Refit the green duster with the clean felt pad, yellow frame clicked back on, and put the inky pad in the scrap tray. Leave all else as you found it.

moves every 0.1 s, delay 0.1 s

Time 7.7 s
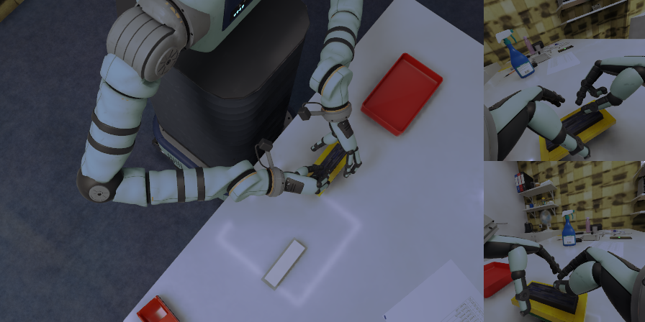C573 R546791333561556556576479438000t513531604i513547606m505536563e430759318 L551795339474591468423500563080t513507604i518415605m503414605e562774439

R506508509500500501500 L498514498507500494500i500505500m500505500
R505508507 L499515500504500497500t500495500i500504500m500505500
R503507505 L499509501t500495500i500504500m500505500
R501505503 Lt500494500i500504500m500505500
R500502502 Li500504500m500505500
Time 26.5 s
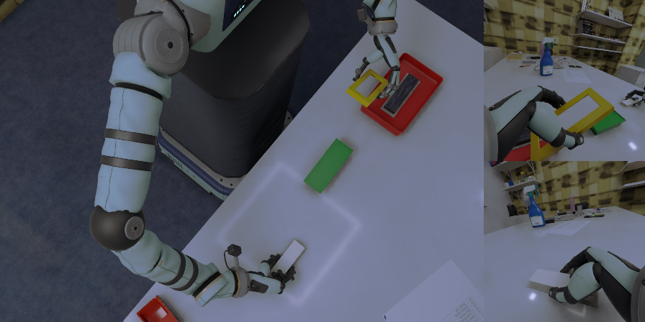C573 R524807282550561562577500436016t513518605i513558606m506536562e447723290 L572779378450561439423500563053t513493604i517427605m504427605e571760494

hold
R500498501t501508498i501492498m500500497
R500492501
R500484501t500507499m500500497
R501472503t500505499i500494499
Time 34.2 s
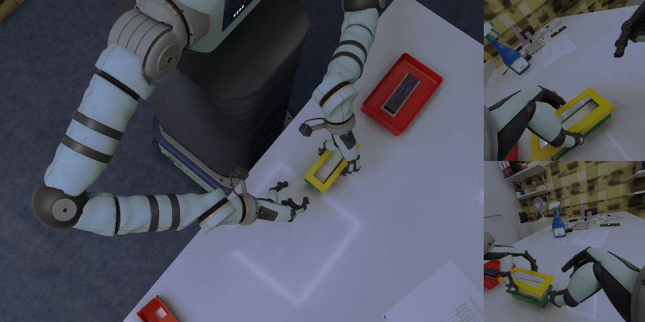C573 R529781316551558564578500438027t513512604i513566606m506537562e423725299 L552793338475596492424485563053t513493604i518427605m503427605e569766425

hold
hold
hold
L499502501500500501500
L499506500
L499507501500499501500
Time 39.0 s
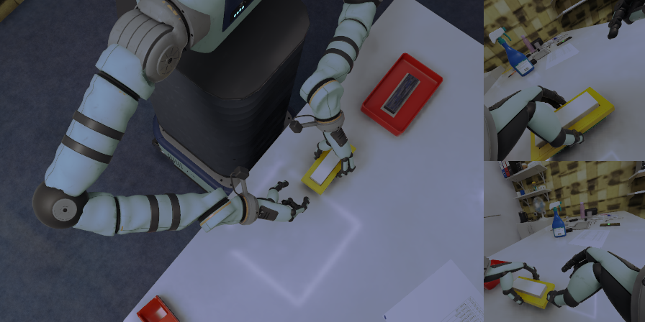C573 R529782317551558564578500438027t513512604i513566606m506537562e422725299 L551802339482596477422500563051t514492604i519428605m504428605e570769433

hold
L499497502
hold
hold
L500501501t503459488i498527495m500515498
L500504501t501485499i499509500m500505500
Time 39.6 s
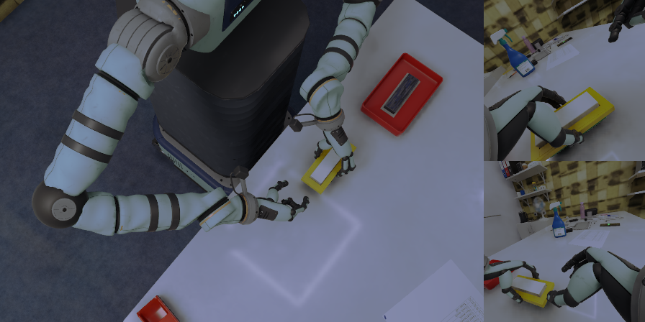C573 R529781317551558564578500438027t513512604i513566606m506537562e422725299 L551801339482596477422501563051t514492604i519428605m504428605e570769433

L500503501t500501500i501500500m500499500
Lt500501500i501499500
Lt500501500i501498500m500498500
Lt500501500i500498500m500498500
Lt500504499i500494500m500494500
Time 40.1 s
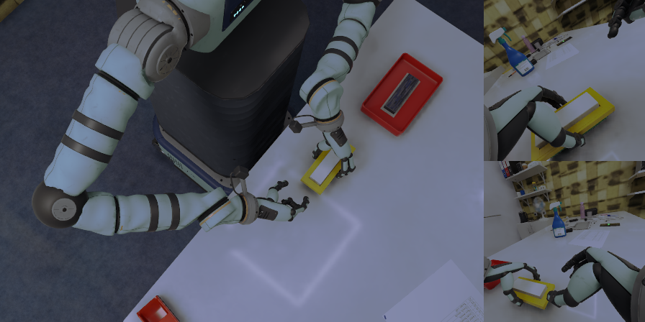C573 R529781317551558564578500438027t513512604i513566606m506537562e422725299 L551803339482596477422501563057t514495605i519426605m504426605e570769433

L500497501t500511499i500490500m500489500
L500493501t499512499i499489499m500486500
L500487502t499511500i499490499
L502479505t499505500
L504473509498500501500i500498500e506498504
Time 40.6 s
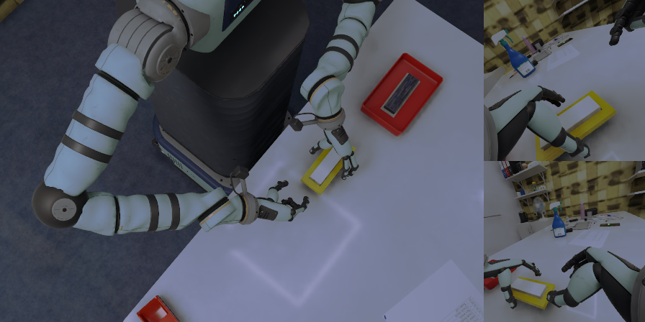C573 R529781317551558564578500438027t513512604i513566606m506537562e422725299 L551799339482596477422501563080t513509604i518412605m504411605e570769433

L509472518494500505500i500501500m500501500
L514475527490500508500t500499500i500503501m500503500
L516481533488500510500
L515486535487500511500
L515488534487500511500e516489556
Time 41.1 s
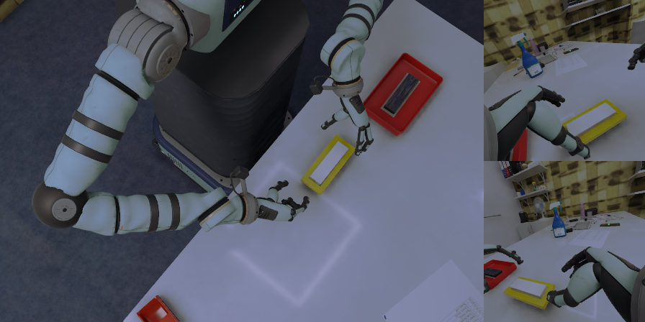C573 R529781317551558564578500438027t513512604i513566606m506537562e422725299 L557786352470588462422500562080t512508604i518413605m504413605e576769448

L515489533486500511500e514484556
L514490532487500511500e508483555
L513490530488501510500
L511492524490500508500
L507494517493500505500
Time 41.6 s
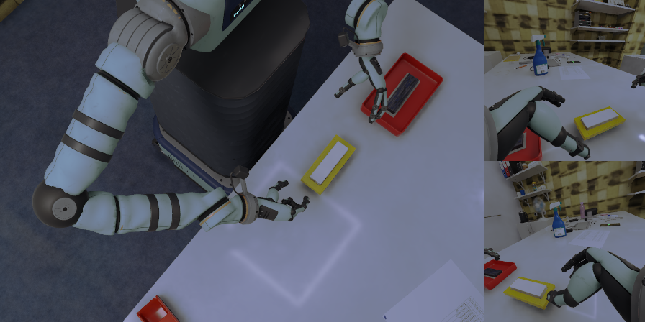C573 R529781317551558564578500438027t513512604i513566606m506537562e422725299 L565780368455569443422500563080t513508604i518414605m504413605e582761478

L503497509
L501499503499500501500
L500499500
hold
hold
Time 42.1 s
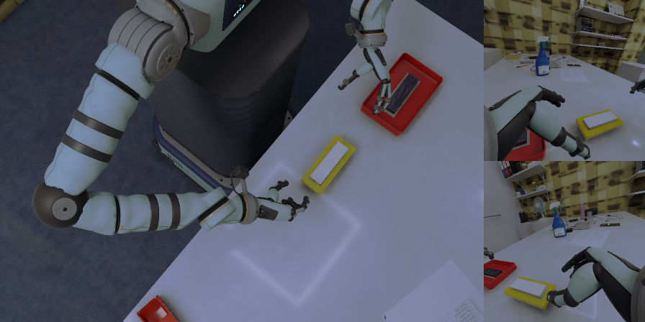C573 R529781317551558564578500437027t513512604i513566606m506537562e422725299 L566779371452564440422500563080t513508604i518414605m504413605e581758485

hold
hold
hold
hold
hold
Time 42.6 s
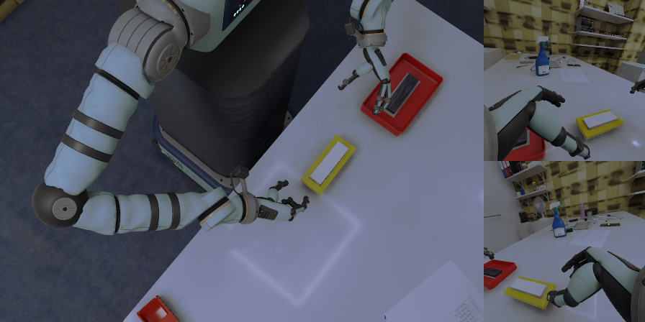C573 R529781317551558564578500438027t513512604i513566606m506537562e422725299 L566779371452564440422500563080t513508604i518414605m504413605e581758485

hold
hold
hold
hold
hold
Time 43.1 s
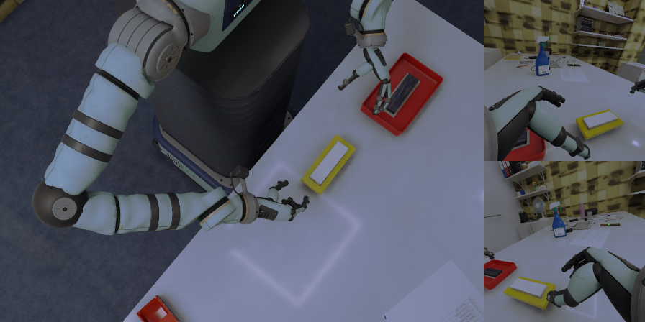C573 R529781317551558564578500438027t513512604i513566606m506537562e422725299 L566779371452564440422500563080t513508604i518414605m504413605e581758485

done
